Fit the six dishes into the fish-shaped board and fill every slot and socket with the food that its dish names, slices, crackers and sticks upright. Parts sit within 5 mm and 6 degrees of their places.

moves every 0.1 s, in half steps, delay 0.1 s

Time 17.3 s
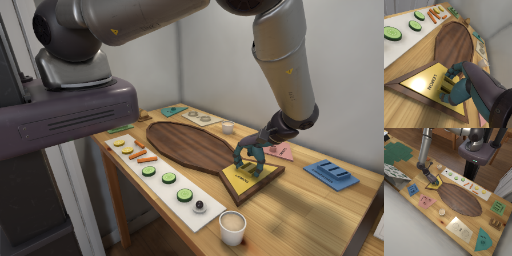C524 R542594383500600500437500577047t515517624i524578625m506578625r490542556l478542551e517483319

R503468509500508500500t500486500i500511500m500511500
R512458521500516500500t500506500i500495500m500495500r500499509l501498508
R528460541500530500500t500512500m500488500
R542470564500544500500t500512500i500489500m500488500
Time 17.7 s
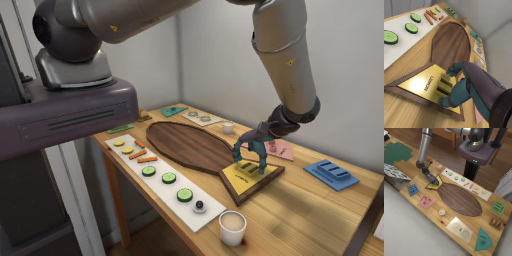C524 R543590384500600500440500580067t515506625i524588626m506588626r490541561l478540555e516479319

R556484584500558500500t500503500i500498500m500498500
R567488597500568500500t500510498i499495499m500495498r500500499l500500499
R571492602502572499500t500501499i500498499m500498499r500500501l500500501
R574490605501576497500t501510498i499493499m500492498r500500498l500500499
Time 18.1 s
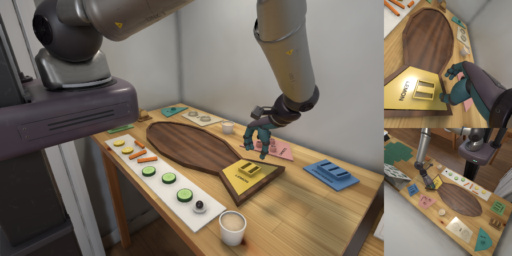C524 R552586397499600499467500595044t515518624i524578625m506578625r490540566l479539559e519477324

R575492607501576497500t500502500i500499500m500499500r500500501l500500501
R575490607499576498500t501510499i500496500m500496500r500500498l500500498
R571492602499572498500t499494501i501502501m500503501r500500501l500500501
R566492595499568498500m500503501
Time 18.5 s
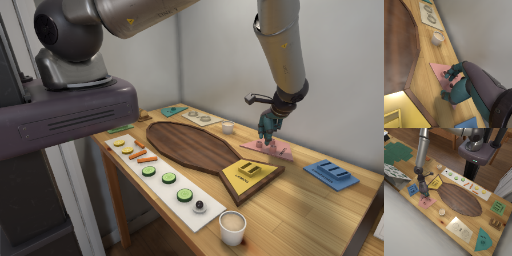C524 R565585415499600500512500599032t516525623i523573625m506573624r490540565l479539559e523474338

R554498580501558497500
R544506563501546497500i500501500
R529520540501532497500
R517530524499520498500
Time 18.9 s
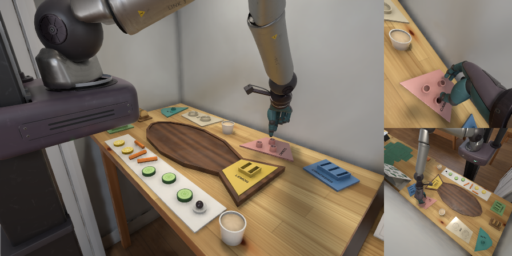C524 R576585430499600500547501589041t515519624i524575625m506575625r490540566l478539560e525470358

R506526511
hold
hold
hold
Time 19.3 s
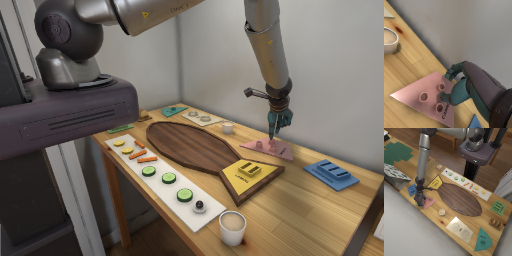C524 R578589434499600500554501584041t515519624i524575625m506575625r490540566l479539560e525472364

R500514500502498499500
R500530500
R499542498
R499540498
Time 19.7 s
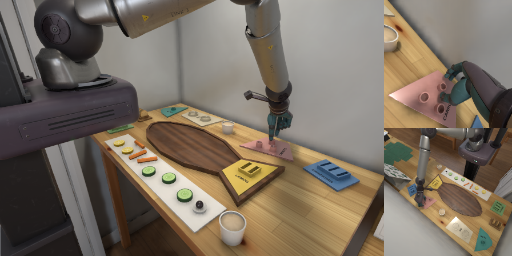C524 R578592434500600500554500584041t515519624i524575625m506575625r490540566l478539560e526475364

R499530498t501507500i499497500m500497500l500500499
R499518498t500505500i500495500m500496500l501500500
R497510499t500512500i500488500m500488500
Rt500510500i500488500m500488500
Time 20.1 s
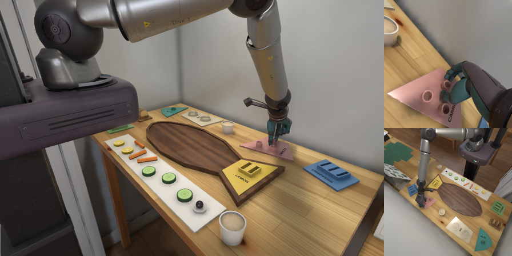C524 R579598433500600500553500584033t515524624i524572625m506572625r490540566l479539559e527480363

Rt500504500i500495500m500495500
Rt501507498i499497499m500498499r500500499l500500499
Rt502515495i499494497m500496497r500500497l500500497
Rt502522492i498490496m499492496
Rt502520493r500500497
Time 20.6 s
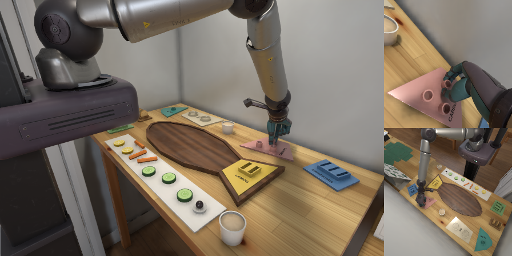C524 R579598433500600500554500584018t515531624i523564625m506564625r490540565l479539558e527481363

R498496501t502520493i498488497m500491497r500500497l501500498
R498490501l501501498
R497478499r500500497l500501498
R495456498500504500500i499488496r500500497l500500498
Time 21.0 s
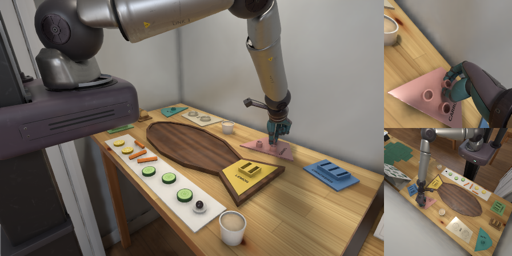C524 R579598434500600500554500584016t515532623i523564625m506563624r491540561l479540555e527481363

R487438494500510500500
R469440486498524501500r499501497l500501498
R450450478498540501500
R433468469498558501500
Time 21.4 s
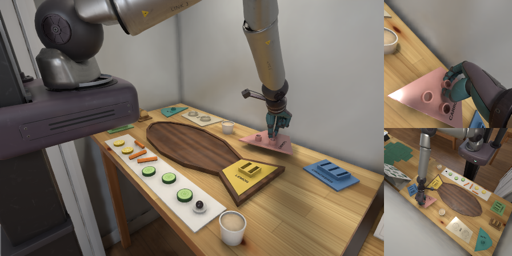C524 R576589432500600500561500580016t515532624i524563625m506563624r490541558l479540553e525471364

R422480460498570501500r500501499l500501499
R416490456499576503500
R413492453497580503500e443442601
R415492452497580503500t503521492r500502499e442454599
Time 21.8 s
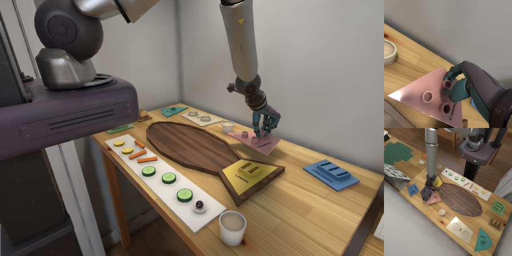C524 R562586426499600501587501549016t515532624i524563625m506563624r490542556l478542551e517456377

R412492451497582503500
R412494451496580501500
R410494451499580503500
R410494451499580503500e461486550
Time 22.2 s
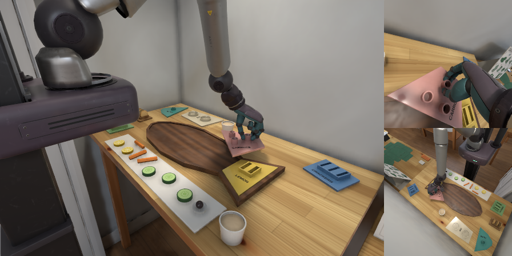C524 R548585418498600501600502502016t515532624i524563625m506563624r490543556l478542551e508449392

R411494453499580503500
R416496456499576504500
R422498460499568504500
R435504466499556504500
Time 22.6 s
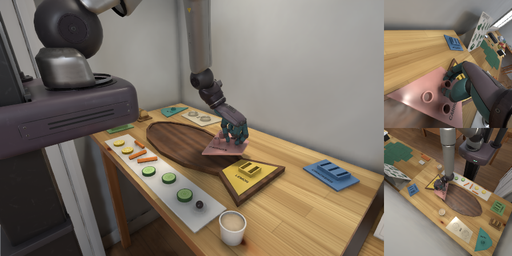C524 R533584410498600502590503457016t515532624i524563625m506563624r490543556l478542551e502446399

R448512474501544502500
R465524485501530502500
R480532490501520502500
R490524495
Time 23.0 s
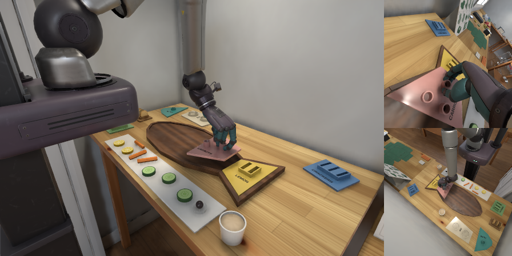C524 R525587406498600503576503435016t515532624i524563625m506563624r490543556l478542551e502448401

hold
hold
hold
hold
R499498498
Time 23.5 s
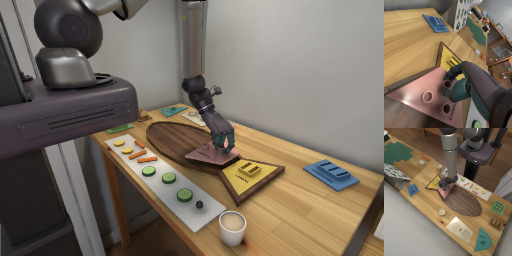C524 R524590406497600503574504433016t515532624i524563625m506563624r490543556l478542551e503451403

hold
R501500497t504521492
hold
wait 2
R497502497504502499500
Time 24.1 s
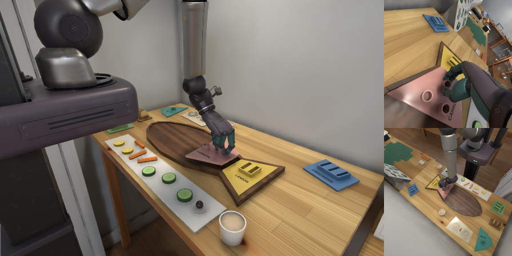C524 R524590405497600503574504433016t515532624i524563625m506563624r490543556l478542551e503451403

R496508495504504499500
R496514495504504499500
R499516496
R501514497
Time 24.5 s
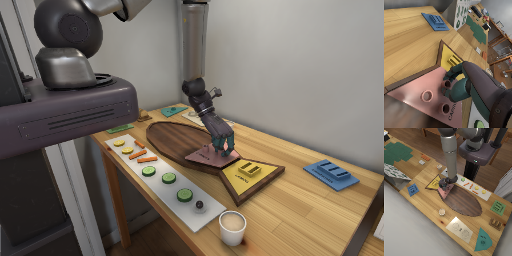C524 R524592405498600504573504432016t515532624i524563625m506563624r490543556l478542551e504452403

R501510497
R502506495
R502502495
R504500492
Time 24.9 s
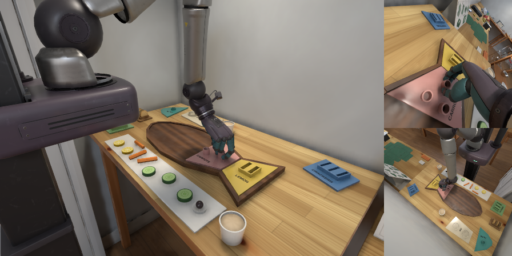C524 R524594405498600505573504432016t515532624i524563625m506563624r490543556l478542551e505455404

R504498492
hold
R501500496
hold
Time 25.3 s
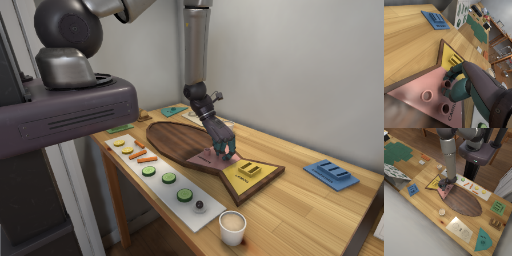C524 R525594404498600505573504432016t516532624i524563625m506563624r490543556l478542551e505455404

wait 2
Rt502516495i498491497m499494497
Rt501505498i499497499m500498499
R499496498t500499500i500501500m500501500
R497492499t500497500i500503500m501503500
R497488499t500496500i500505500m500505500
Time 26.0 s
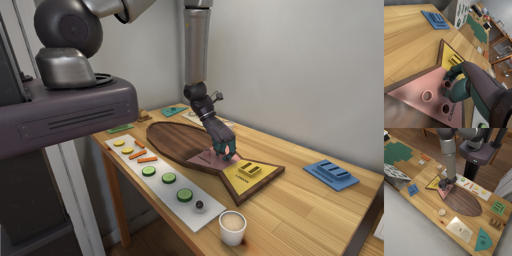C524 R525595404498600505573504432018t515530624i524564625m506563624r490543556l478542551e505455404

R498480501t500498500i500502500m500503500r500499502l500499501
R496462508500498500500t500492500i500508500m500508500l500500502
R491446522500492500500t500489500i500510500m500510500r500498506l500500503
R477448555500482500500m500509501r500499504l500499503
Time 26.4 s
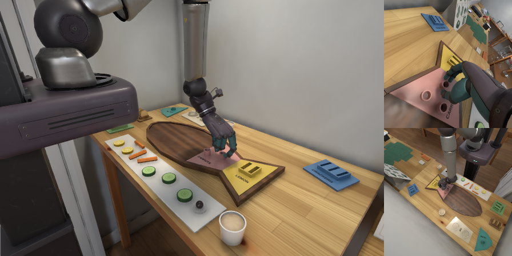C524 R525590405498600505573505432031t515524624i524571625m507571624r490542558l478541553e504452403

R463460588500470500500l501497504
R454478614500462500500r500498504l501498504
R452490621499458498500t500499501l501499504
R451498624500458500500l500500502
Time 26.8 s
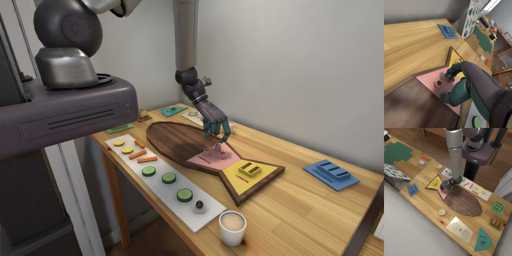C524 R519584420498600504584504446046t515516624i524578625m506577625r490540563l479539557e498447405

R451500624500458500500r500500502l500500502
R451498624500458500500l500500501
R450498622499458498500r500501501
R450498622499458498500
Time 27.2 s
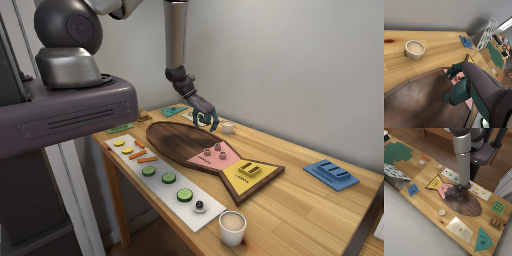C524 R510584442497600503595504469046t515516625i524578625m506577625r490540566l479539560e492449414

R451498624499458498500
R453498623500458500500
R453498623502458499500
R452498621502458499500
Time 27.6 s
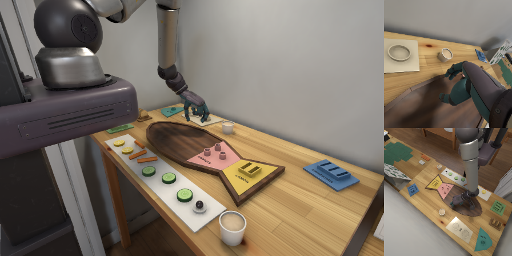C524 R502584464497600501600503494046t515516625i524578625m506577625r490540566l479539560e487453422

R450498622502458499500
R450498622499458498500
R452498621501458497500
R450498622502458499500
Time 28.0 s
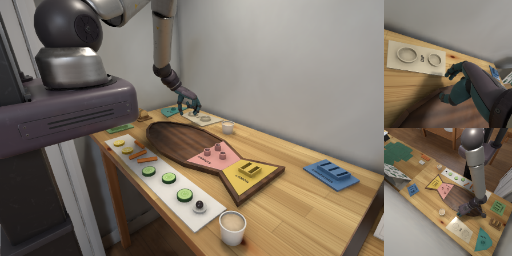C524 R493584486498600500598502520046t515516625i524578625m506577625r490540566l479539560e482458428

R452498621502458499500
R452498621502460499500
R452498621502460499500
R452496621502458499500
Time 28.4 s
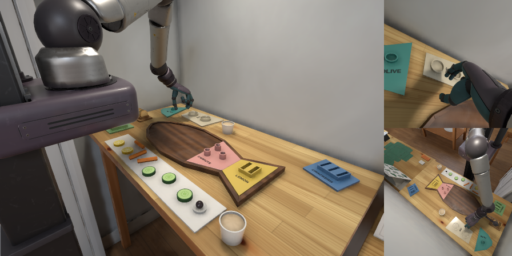C524 R485584508498600499590502543046t515516625i524578625m506577625r490540566l479539560e478466434

R452496621502458499500
R452498621502458499500
R453500619502460499500
R459504604502464499500
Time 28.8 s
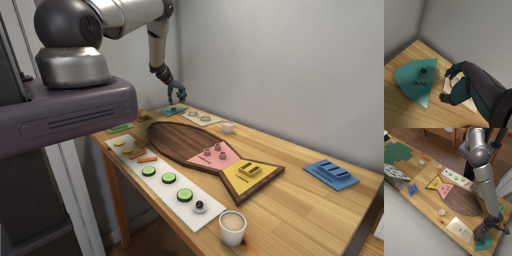C524 R476584530499600499576502565046t515516625i524578625m506577625r490540566l479539560e474477439

R466510582504472499500
R479522554504480499500
R487530530
R496526512502494499500
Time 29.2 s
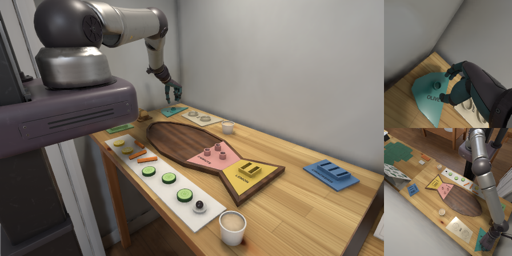C524 R471586544500600499565501576046t515516625i524578625m506577625r490540566l479539560e468490444

hold
hold
hold
hold
hold
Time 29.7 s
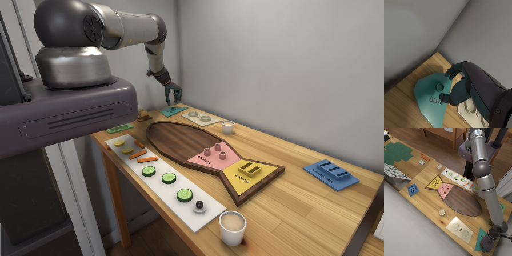C524 R471589545500600500563500577046t515516625i524578625m506577625r490540566l479539560e467495444

R499496496
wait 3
R501512497
R503528497
R501540497
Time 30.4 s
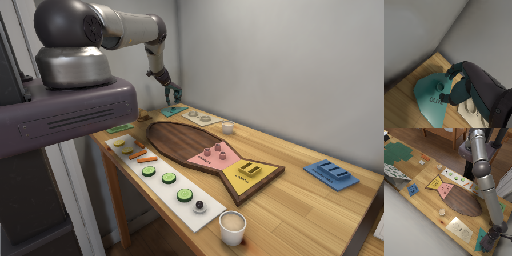C524 R471590545500600500564500577046t515516625i524578625m506577625r490540566l479539560e467495444

R501538497t500501500
R499528496t500507499i499497500m500497499l500500499
R499518496t500505500i499495500m500495500l501500500
Rt500512500i500488500m500488500
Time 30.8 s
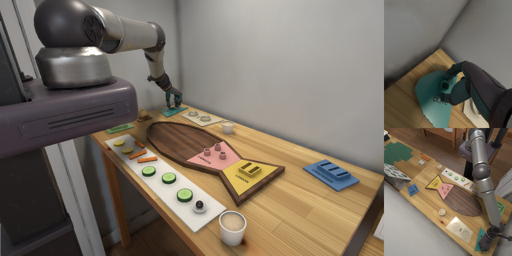C524 R471597545500600500564500577041t515519624i524576625m506576625r490540566l478539559e465501445

R501504497t500511500i500489500m500489500
Rt500502500i500499500m500499500
Rt501510497i499497499m500497498r500500498l500500498
R499498496t502519494i499492498m499493497r500500497l500500497
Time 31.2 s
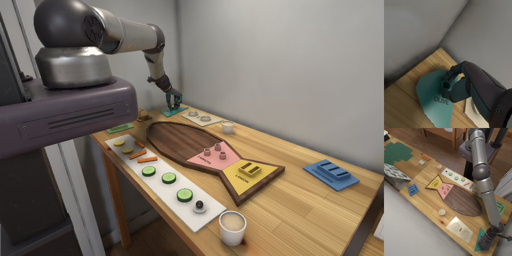C524 R471598545500600500563500577026t515526625i524568625m507568625r490540566l479539560e465502445

Rt502523492i499489497m499489496
Ri499489497r500500497l501500497
Rt502521493i498488497m500489497r500500497
R501488496l501501498
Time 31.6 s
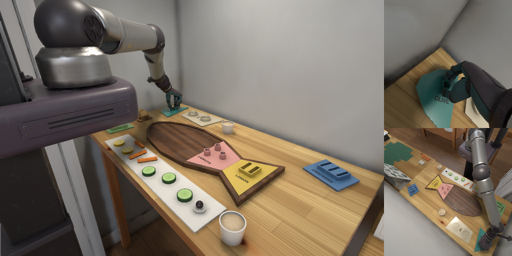C524 R471598545500600500564500577021t515530624i524567625m506566624r490540562l479539556e465503445

R500478494500502500500r500500497l500500498
R500460481500504500500m500490496l500500498
R497448463500506500500
R497448427501510502500r499501498l500501498
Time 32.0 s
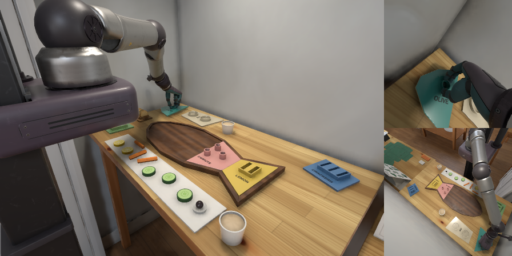C524 R471594544500600500565500576021t516529624i523566625m506566625r491540559l479539553e466499444

R498458393499514503500
R498472369499518503500e522382473
R497480361498518501500r500501499l500501499e511396473
R496486359498520501500
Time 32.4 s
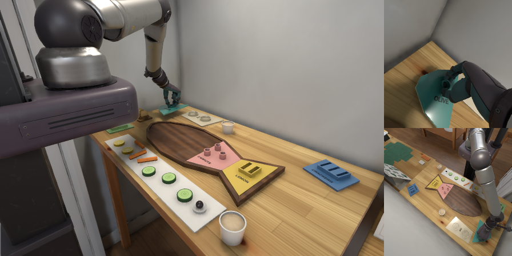C524 R470588529499600500570500572021t516529624i523566625m506566625r490541557l479540552e472480441

R496486359496520501500
R497486361496520501500t501521493r500501499l500501499
R497486361496520501500
R496488363498518501500
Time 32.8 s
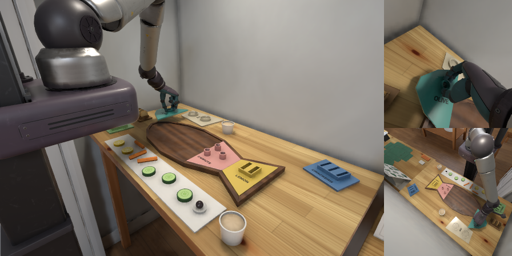C524 R469586505498600500578501563021t515529624i523566625m506566625r490542557l478541551e473464436

R496490370498518501500
R496496389498516501500
R497506414499512503500
R496518442498508501500
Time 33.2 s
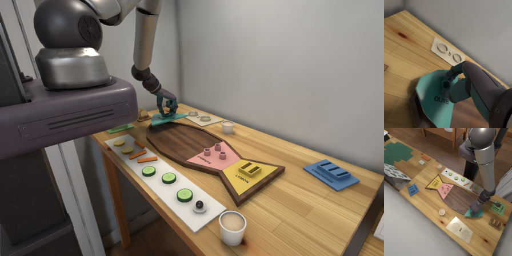C524 R469585481498600499585502553021t515529624i523566625m506566625r490542556l478542550e473456431

R498526465498504501500
R497522480
hold
hold
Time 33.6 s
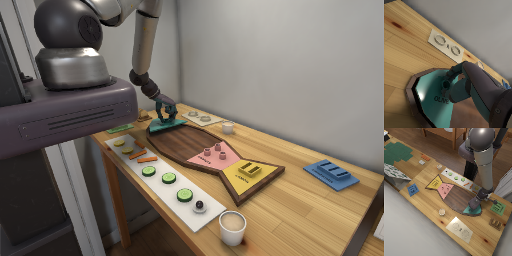C524 R469589475498600499586503551021t515529624i523566625m506566625r490542556l478542550e474457431

R501498497
hold
hold
hold
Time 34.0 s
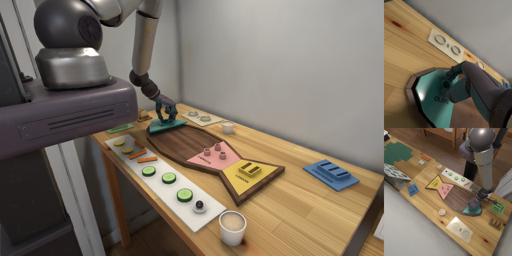C524 R469589475498600498586503551021t515529624i523566625m506566625r490542556l478542550e474457432

hold
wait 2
R499504498
R497512499502500499500
R497516499
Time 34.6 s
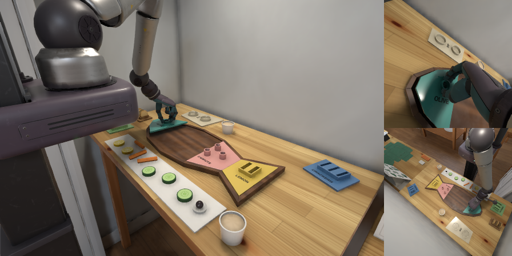C524 R469590475498600498586503551021t515529624i523566625m506566625r490542556l478542550e474458432

R497516499
R499514498
R499510498
R497506499
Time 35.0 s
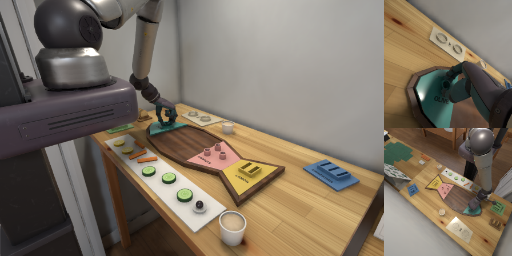C524 R468593476498600499586502551021t515529624i523566625m506566625r490542556l478542550e474461433

R496502501
R495500504
hold
R496498501
